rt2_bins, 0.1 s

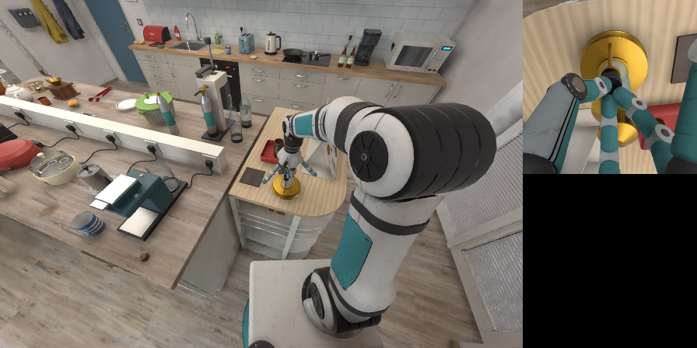R 520 56 188, 3 -1 -100, 99 14 2, 6, tips 0 -11 147, 111 -36 131, 7 8 147, -7 9 147, -111 -36 131. Base. Camera 19 185 777, 65 -2 -76, -2 -100 0

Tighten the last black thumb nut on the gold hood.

0 128 128 128 127 129 168 246 128 128 128 128 128 128 128 128 128 128 128 128 128 128 128 128 128 128
